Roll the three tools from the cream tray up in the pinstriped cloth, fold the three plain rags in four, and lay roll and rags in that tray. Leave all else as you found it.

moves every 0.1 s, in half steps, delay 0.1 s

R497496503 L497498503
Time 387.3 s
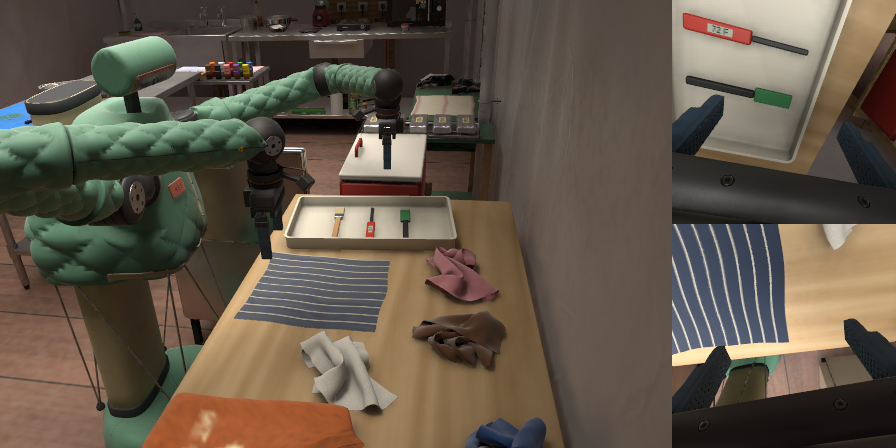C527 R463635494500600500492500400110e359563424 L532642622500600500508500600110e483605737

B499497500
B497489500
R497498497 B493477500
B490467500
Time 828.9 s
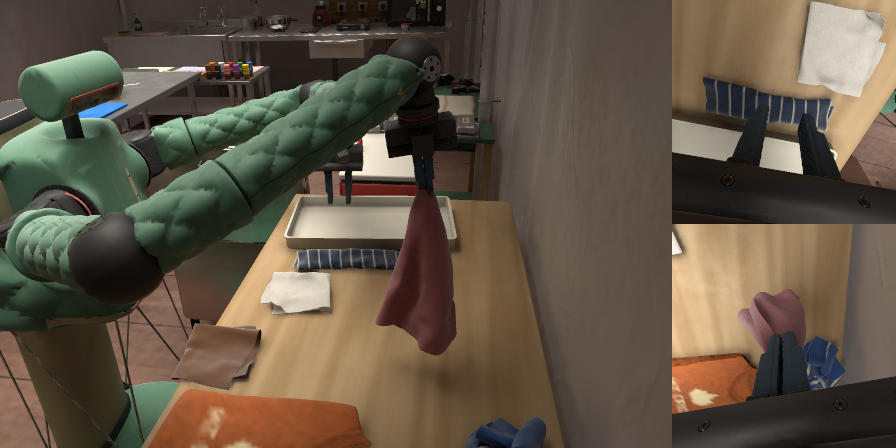C527 R536597464513599506599487500002e427583399 L497632533500600500400500509030e478602655

hold
hold
hold
hold
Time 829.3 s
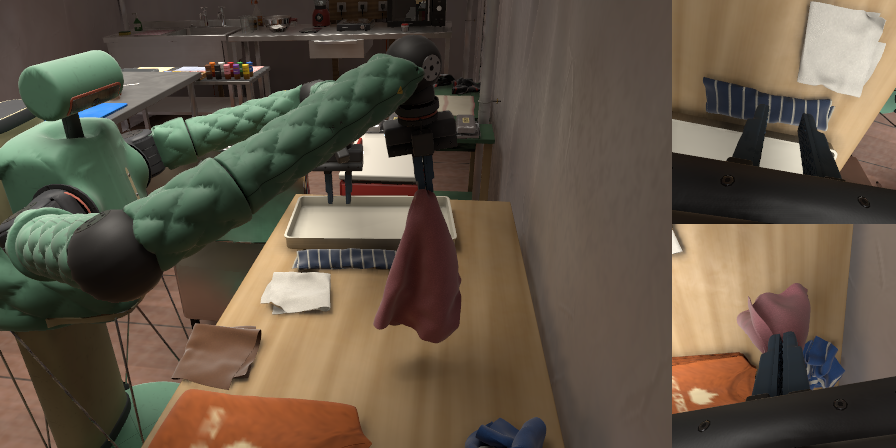C527 R536597464513599505599487500002e426583399 L497632533500600500400500509030e479601655

R499496504
R498496506
hold
hold
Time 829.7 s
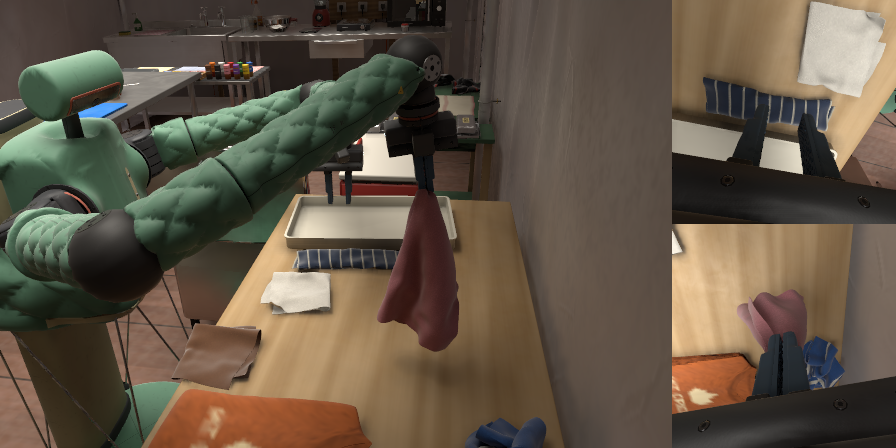C527 R536597464513599505599487500002e427583399 L497632533500600500400500509030e479601655

hold
hold
hold
hold
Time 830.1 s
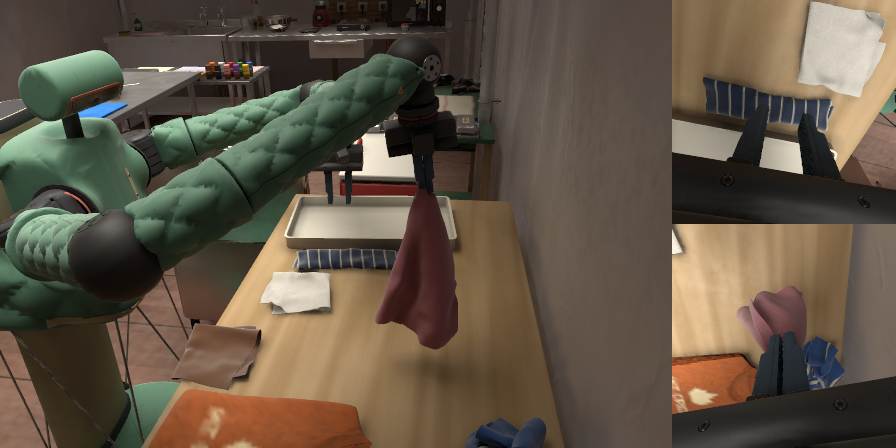C527 R536597464513599505599487500002e427583399 L497632533500600500400500509030e479601655

hold
hold
hold
hold
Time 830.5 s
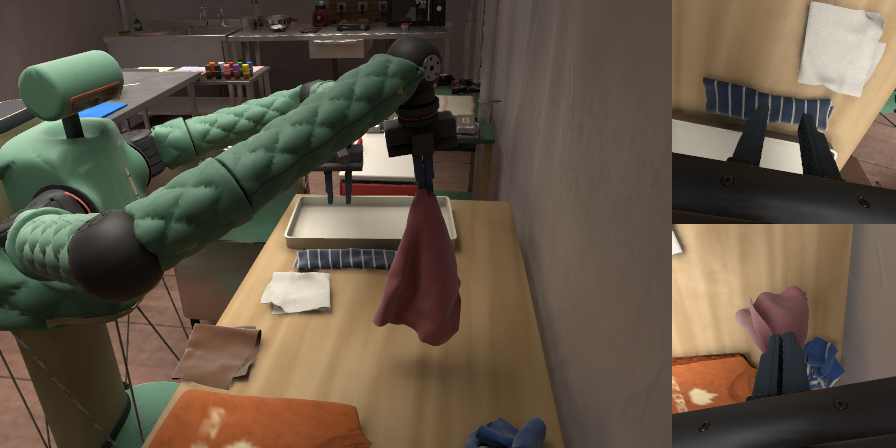C527 R536597464513599505599487500002e427583399 L497632533500600500400500509030e479601655

hold
hold
hold
hold
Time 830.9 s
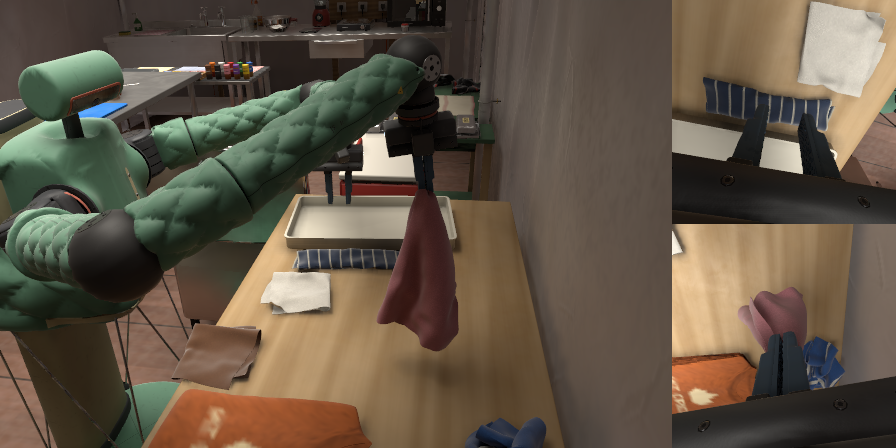C527 R536597464513599505599487500002e427583399 L497632533500600500400500509030e479601655

hold
hold
hold
hold
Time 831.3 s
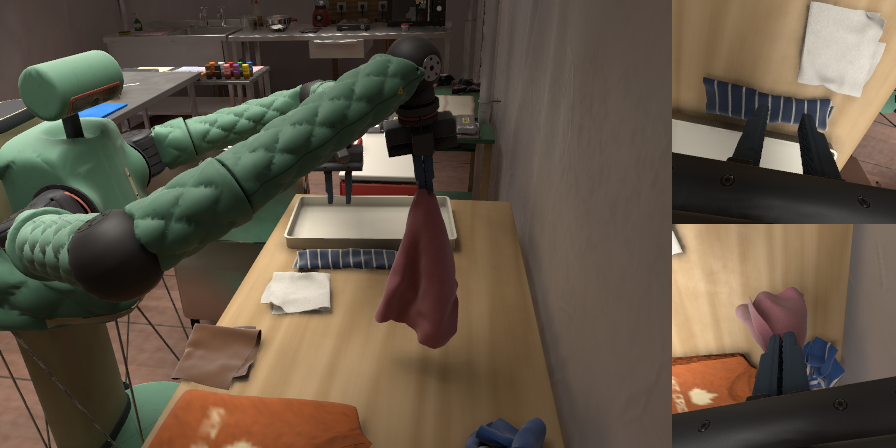C527 R536597464513599505599487500002e427583399 L497632533500600500400500509030e479601655

hold
hold
hold
hold
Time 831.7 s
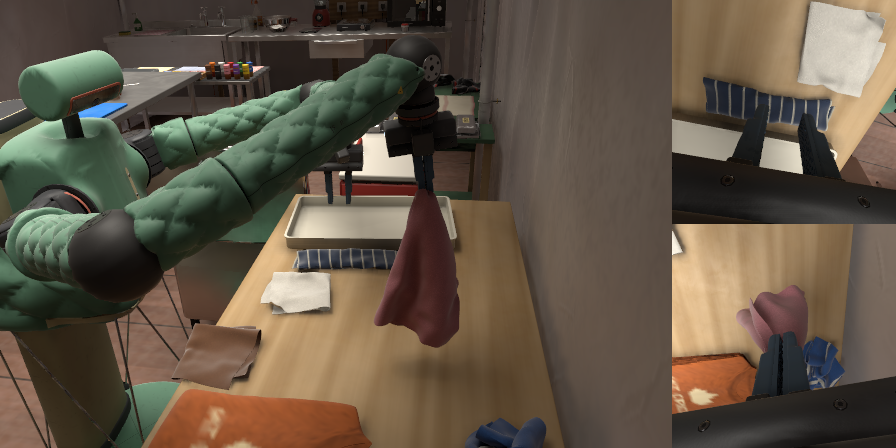C527 R536597464513599505599487500002e427583399 L497632533500600500400500509030e479601655

hold
hold
hold
hold
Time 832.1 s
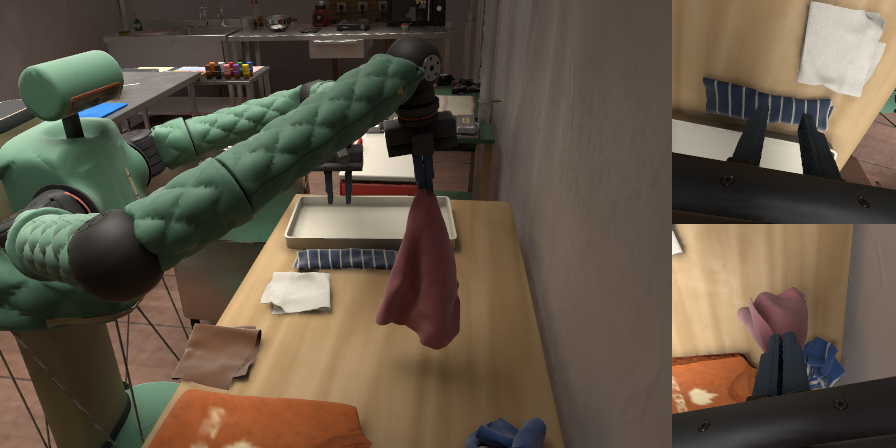C527 R536597464513599505599487500002e427583399 L497632533500600500400500509030e479601655

hold
hold
hold
hold
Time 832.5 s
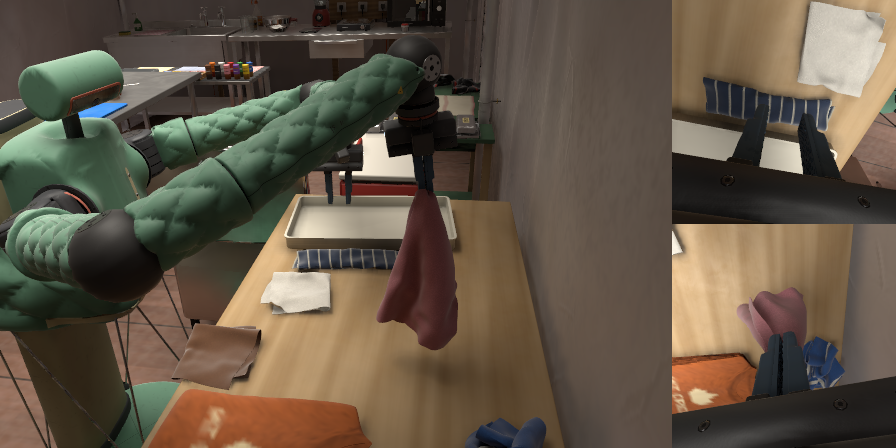C527 R536597464513599505599487500002e427583399 L497632533500600500400500509030e479601655

hold
hold
hold
hold
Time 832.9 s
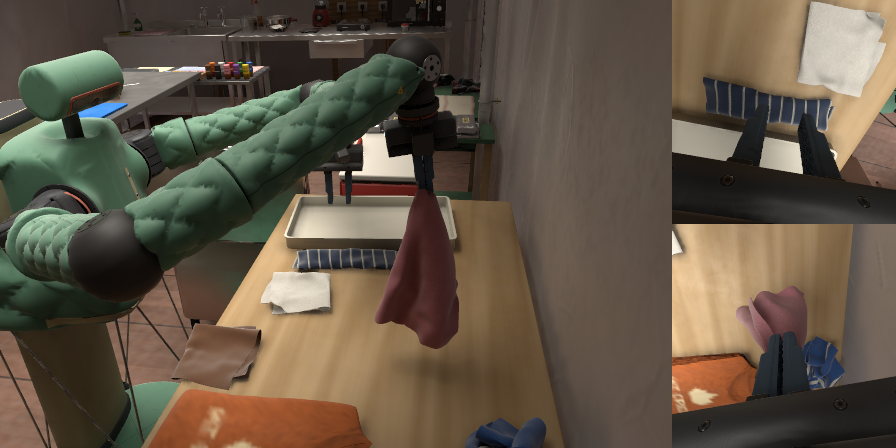C527 R536597464513599505599487500002e427583399 L497632533500600500400500509030e479601655

hold
hold
hold
R497494503 L504492495497500500500
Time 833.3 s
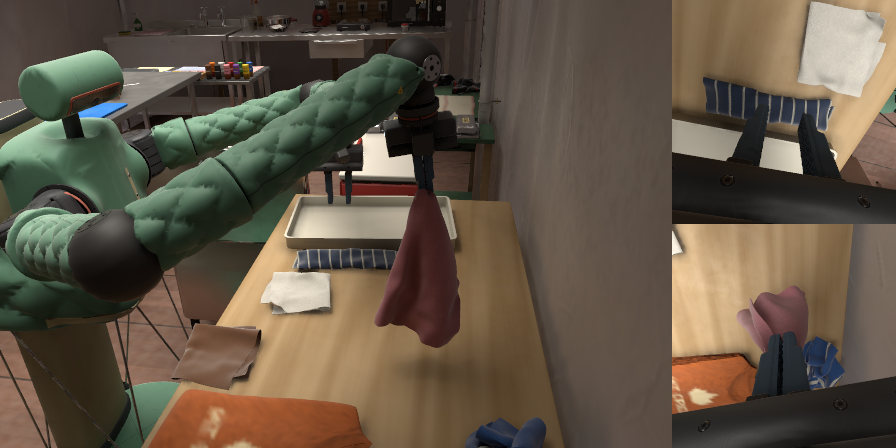C527 R536597464513599505599487500002e427583399 L497632533500600500400500509030e479601655

R499490502 L513484487492500501500
R499484502 L526474472484500500500
R497480503 L539464460477500502500
R497476503502500501500 L547456450472500503500
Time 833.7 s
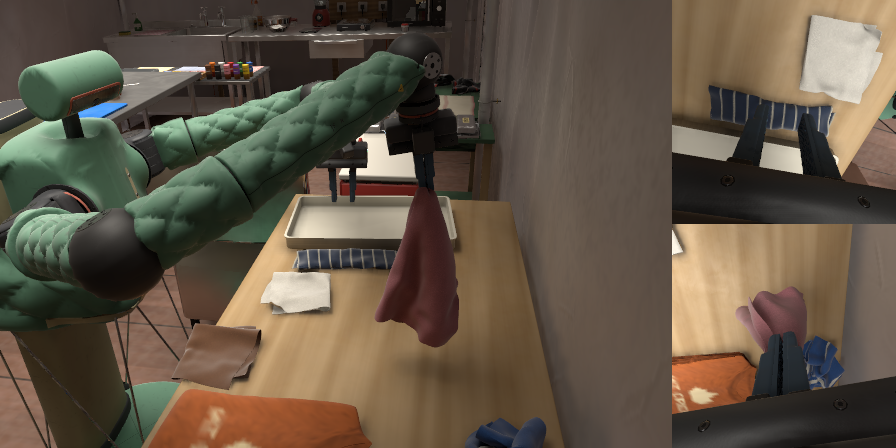C527 R536595464513599505599487500002e427582400 L502628528499600492400500509030e480603653

R499474502 L553452445467500502500
R499474502 L552454447466500503500
R499472502 L549456450465498502500
R497474503 L547458453465498502500
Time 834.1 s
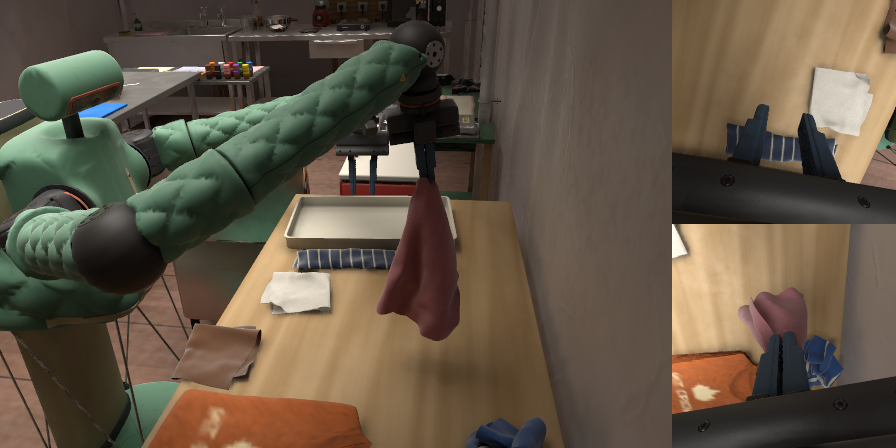C527 R537590464512599506599488500002e428581401 L513619516496595469400499509030e482607648

R497474503500500497500e510492513 L544460456465500502500
R497474500e508492512 L544462456465500502500
R497476500501500498500e510496513 L540462458465500502500
R499480502501500498500 L538466461466500503500
